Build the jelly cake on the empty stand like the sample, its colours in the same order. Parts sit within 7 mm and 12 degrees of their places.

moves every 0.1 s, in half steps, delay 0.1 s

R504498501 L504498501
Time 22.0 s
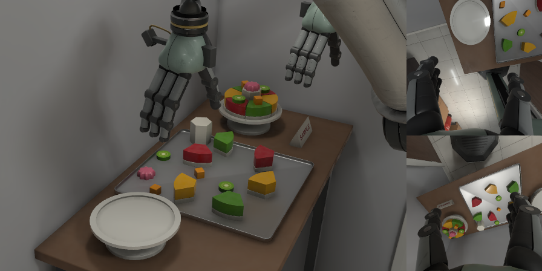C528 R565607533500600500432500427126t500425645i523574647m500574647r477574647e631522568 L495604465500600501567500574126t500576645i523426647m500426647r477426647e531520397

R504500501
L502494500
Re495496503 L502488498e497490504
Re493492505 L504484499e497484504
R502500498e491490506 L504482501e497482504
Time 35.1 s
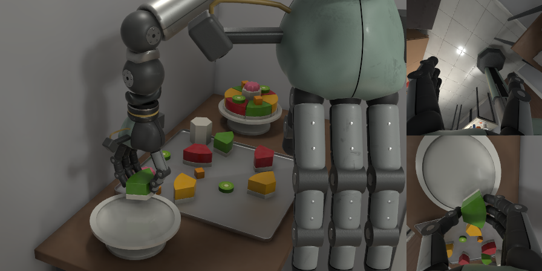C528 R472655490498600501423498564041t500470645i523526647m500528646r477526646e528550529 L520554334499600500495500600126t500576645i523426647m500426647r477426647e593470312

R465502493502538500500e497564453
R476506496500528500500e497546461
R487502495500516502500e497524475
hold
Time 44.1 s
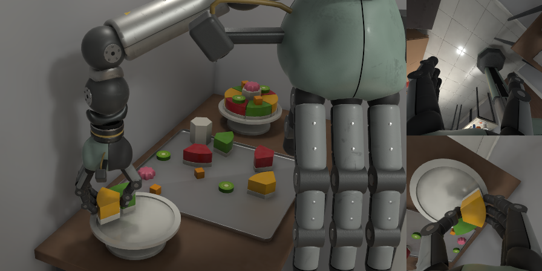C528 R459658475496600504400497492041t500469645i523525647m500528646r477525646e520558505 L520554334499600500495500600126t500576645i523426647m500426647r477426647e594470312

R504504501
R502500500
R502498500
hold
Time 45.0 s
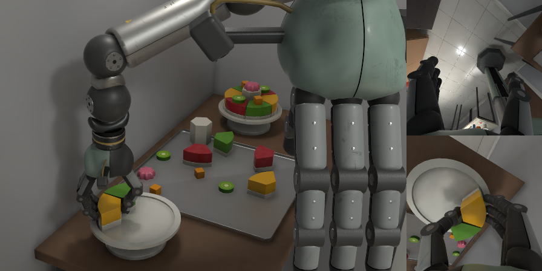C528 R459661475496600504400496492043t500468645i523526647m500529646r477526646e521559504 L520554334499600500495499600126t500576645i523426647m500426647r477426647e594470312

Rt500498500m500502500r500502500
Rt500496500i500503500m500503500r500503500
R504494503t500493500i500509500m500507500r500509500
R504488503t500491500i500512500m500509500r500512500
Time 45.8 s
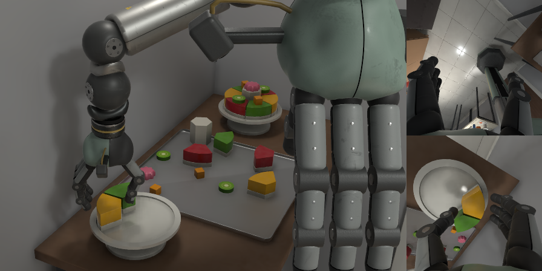C528 R460653475496600504400496492062t500459645i523539647m500539646r477539646e521555509 L520554334499600500495499600126t500576645i523426647m500426647r477426647e594470312

R549484542500504500500m500501500
R570490562498506498500
R582494574496508497500
R589496580498508498500
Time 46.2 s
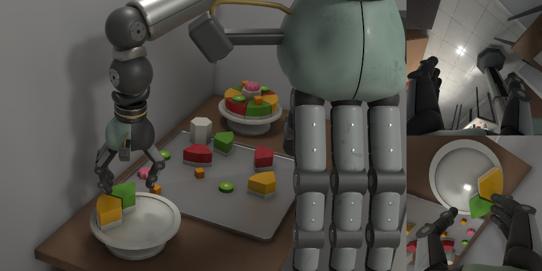C528 R473651487497600503400497496062t500459645i523539647m500539646r477539646e528554528 L520554334499600501495499600126t500576645i523426647m500426647r477426647e594470312

R591498580498508500500e563492597
R591498578498508500500
R589498578498510498500
R589500578496510497500
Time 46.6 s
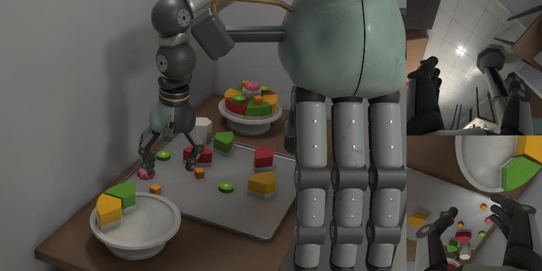C528 R490651503497600503400497502062t500459645i523539647m500539646r477539646e539552545 L520554334499600500495499600126t500576645i523426647m500426647r477426647e593470312

R591500580496510497500
R589498578498510498500
R589498578498510498500
R591500580498510498500
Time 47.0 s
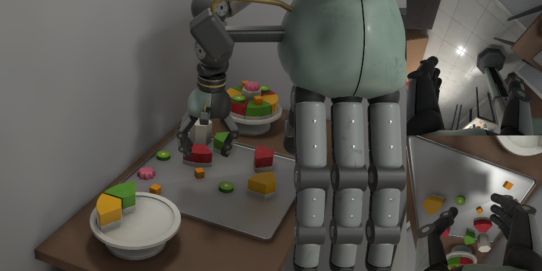C528 R512651522498600501401498511063t500459645i523539647m500539646r477539646e563548564 L520554334499600500495500600126t500576645i523426647m500426647r477426647e593470312

R591500580498510498500
R593500581498510500500
R589506578498508500500
R588516574498506500500
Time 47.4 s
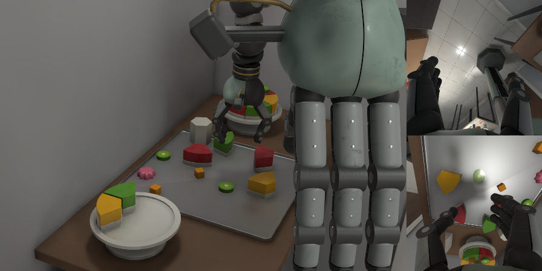C528 R531652540499600500402499518063t500459645i523539647m500539646r477539646e585541573 L520554334499600500495500600126t500576645i523426647m500426647r477426647e593470312

R576536563498506500500
R559550552498506500500
R537550531
R514538511
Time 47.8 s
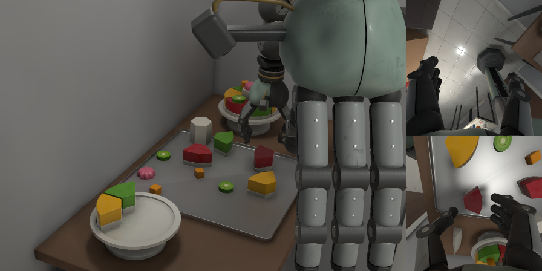C528 R544661551499600498402500521063t500459645i523539647m500539646r477539646e593538574 L520554334499600500495500600126t500576645i523426647m500426647r477426647e593470312

R504520501
hold
R502498498502500500500
hold
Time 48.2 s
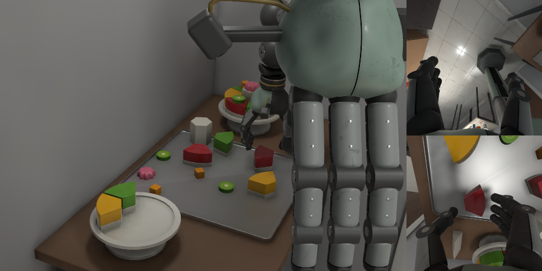C528 R544664551499600499402500521063t500459645i523539647m500539646r477539646e592539574 L520554334499600500495500600126t500576645i523426647m500426647r477426647e593470312

hold
hold
hold
R500498498
R498498498
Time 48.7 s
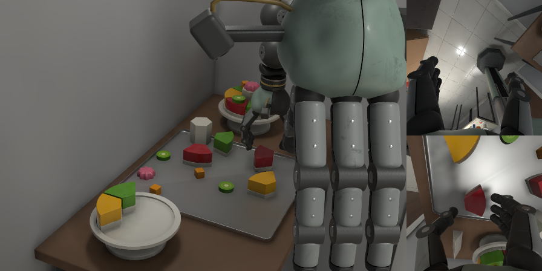C528 R544664551499600499402500521063t500459645i523539647m500539646r477539646e592539574 L520554334499600500495500600126t500576645i523426647m500426647r477426647e593470312

hold
hold
hold
R502514498t500504500i500496500m500497500r500497500
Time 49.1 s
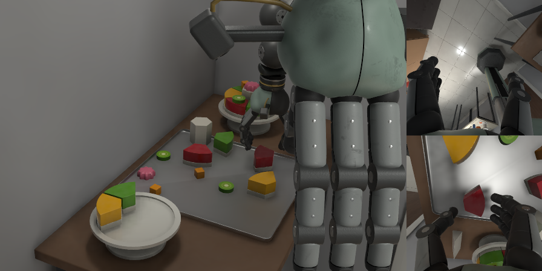C528 R543664551499600499402500521063t500459645i523539647m500539646r477539646e592539574 L520554334499600500495500600126t500576645i523426647m500426647r477426647e593470312

R502530500t500505500i500495500m500495500r500495500
R502534500t500505500i500495500
R502530500t500505500i500495500m500495500r500495500
R502524498t500505500i500495500m500495500r500495500
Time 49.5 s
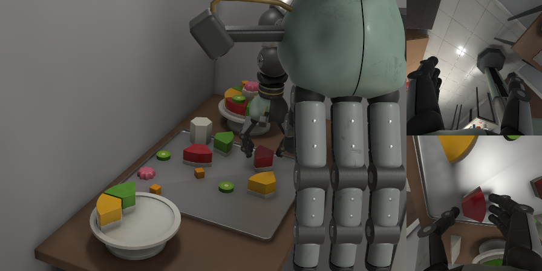C528 R543671551500600499402500521053t500463645i523534647m500535646r477534646e588542573 L520554334499600500495500600126t500576645i523426647m500426647r477426647e593470312

R502514500t500505500i500495500m500495500r500495500
R502506498t500505500i500495500m500495500r500495500
Rt500505500i500495500m500495500r500495500
Rt500500501i500495500m500500501r500495500
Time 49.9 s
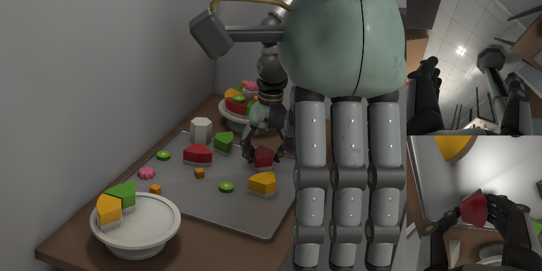C528 R543673551500600499402500521045t500468645i523528647m500530647r477529647e587544573 L520554334499600500495500600126t500576645i523426647m500426647r477426647e593470312

Rt500499500i500495500m500501500r500495500
Ri500500499r500495500
Rt500503499i500499499m500498499r500499500
R502496498t500507499m500497500
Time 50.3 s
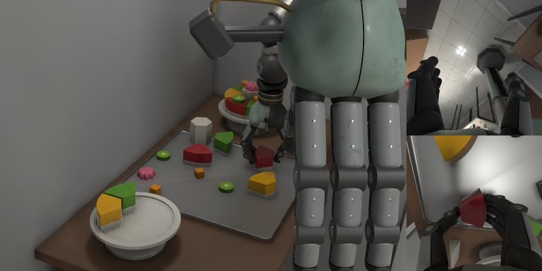C528 R543673551499600499402500521047t500466645i523527647m500531647r477525647e587544573 L520554334499600500495500600126t500576645i523426647m500426647r477426647e593470312

R502488498i500498500m500497500
R502470500t500505499
R500450498m500497499r500498499
R492424488500498500500i500497499
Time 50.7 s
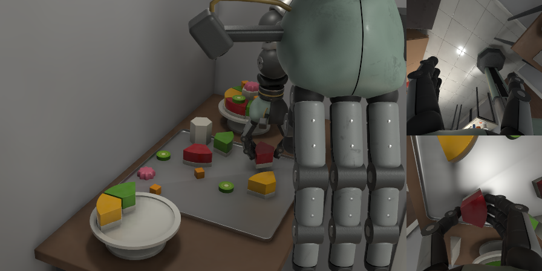C528 R543669551500600499402500521043t500469645i523527647m500530647r477527647e589542573 L520554335499600500495500600126t500576645i523426647m500426647r477426647e593470312

R480406476500494500500
R462412454500484500500
R443434434500476500500
R430460420500468500500
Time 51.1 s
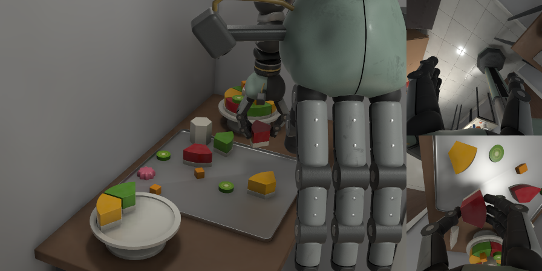C528 R537651544499600499401499513041t500469645i523526646m500529646r477526646e592537574 L521554334499600500495500600126t500576645i523426647m500426647r477426647e593470312

R424482415500464500500e408532479
R423494412500462500500
R423494412502460502500
R429498411500460502500
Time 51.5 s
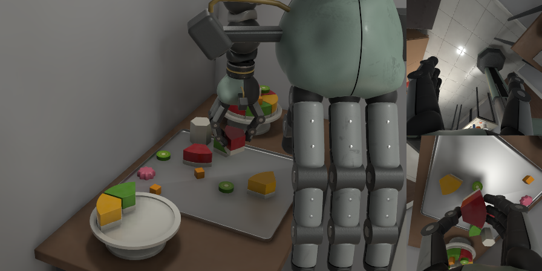C528 R520648526499600499401499485041t500469645i523526646m500528646r477526646e575543570 L520554334499600500495500600126t500576645i523426647m500426647r477426647e593471312

R427498411500458502500
R425498411500458502500
R425498413500458502500
R425498413500456502500
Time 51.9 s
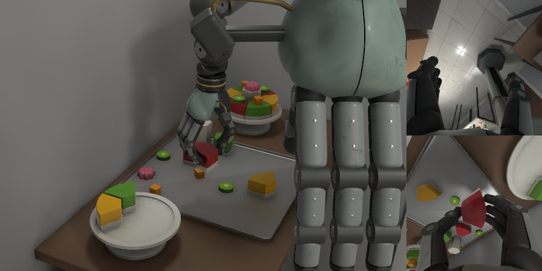C528 R502648504498600498412498452041t500469645i523526646m500528646r477526646e550550555 L520554334499600500495500600126t500576645i523426647m500426647r477426647e593471312

R425498413500458502500e415504421
R427498413500460502500
R425496413500458502500
R426498415500460500500
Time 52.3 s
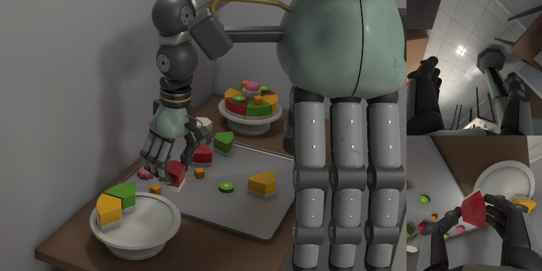C528 R487648487498600498429497429041t500469645i523526646m500528646r477526646e537551542 L520554334499600500495500600126t500576645i523426647m500426647r477426647e593470312

R426498417500464502500
R430498420498468502500
R438496429498472502500
R457500447500480502500
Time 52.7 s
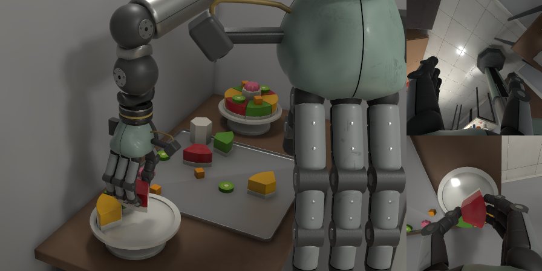C528 R469648467499600496453496412041t500469645i523526646m500528646r477526646e522551516 L520554334499600500495500600126t500576645i523426647m500426647r477426647e594470312

R477502471500490502500
R490500488500496502500
hold
hold
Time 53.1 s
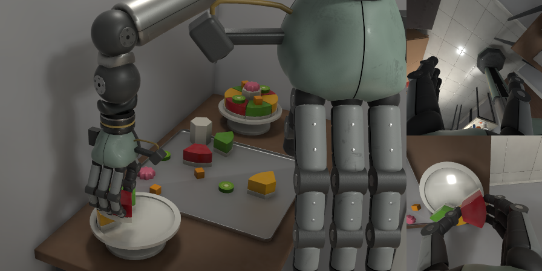C528 R466648463499600496457496410041t500469645i523526646m500528646r477526646e520551509 L520554334499600500495500600126t500576645i523426647m500426647r477426647e594470312

hold
hold
hold
R504498503
R505498505
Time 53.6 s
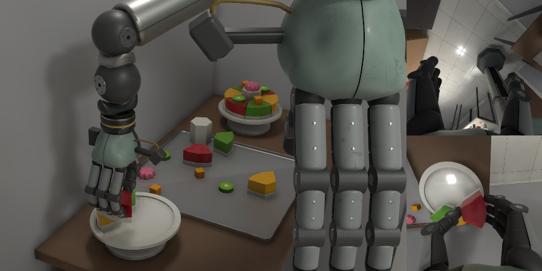C528 R466648463498600496457496410041t500469645i523526646m500528646r477526646e520552510 L520554334499600500495499600126t500576645i523426647m500426647r477426647e594470312

hold
hold
hold
hold
R504508501500498498500
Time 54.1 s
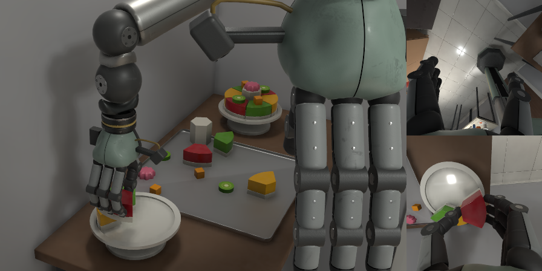C528 R466648463498600496457496410041t500469645i523526646m500528646r477526646e520552510 L520554334499600500495500600126t500576645i523426647m500426647r477426647e594470312

R504520501
R506534503498498498500
R505544507
R504538509
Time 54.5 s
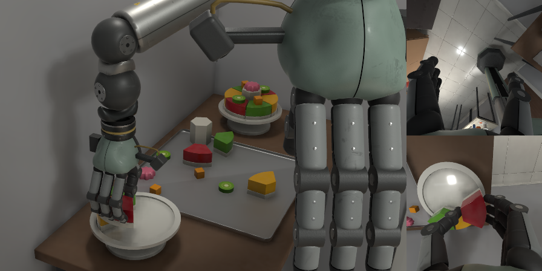C528 R466654463500600496459496409041t500469645i523526646m500528646r477526646e520555508 L520554334499600500495499600126t500576645i523426647m500426647r477426647e594470312

R505528507
R504516503
R504510501
R502504500
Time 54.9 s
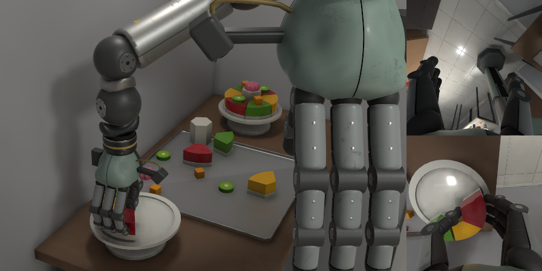C528 R467660464500600495458496409041t500469645i523526646m500528646r477526646e521558507 L520554334499600500495500600126t500576645i523426647m500426647r477426647e594470312

hold
hold
hold
R504500503t500501500i500499500m500499500
Rt500499500i500499500m500499500r500499500
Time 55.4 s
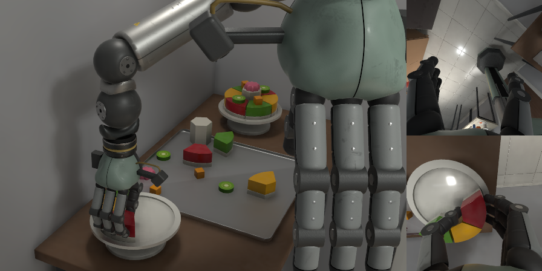C528 R467661464500600495459496409041t500469645i523526646m500528646r477526646e521558507 L520554334499600500495499600126t500576645i523426647m500426647r477426647e594470312

Ri500501500m500501500r500501500
Rt500499500i500501500
Rt500499500i500502500m500502500r500502500
R502498500t500498500i500502500m500502500r500502500
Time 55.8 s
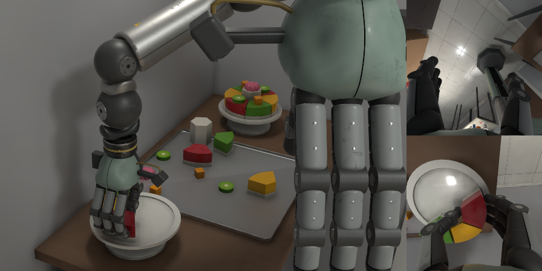C528 R467661464500600496458496409043t500468645i523527646m500530646r477527646e521558507 L520554334499600500495499600126t500576645i523426647m500426647r477426647e594470312

R502496500t500495500i500505500m500505500r500506500
R502488500t500491500i500510500m500508500r500511500
R502468502i500510500m500508500r500511500
R504454503i500508500e496472511
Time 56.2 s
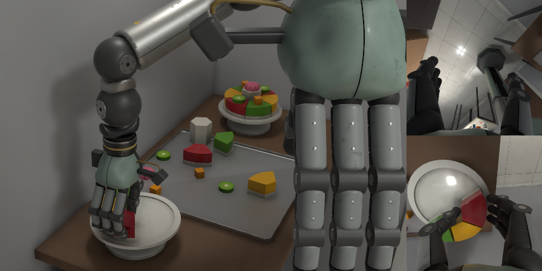C528 R467658464500600495459496409057t500462645i523535646m500536646r477536646e521557508 L520554334499600500495499600126t500576645i523426647m500426647r477426647e594470312

R508460512
R513474527502498500500
R523484553502496500500
R532488579500494500500
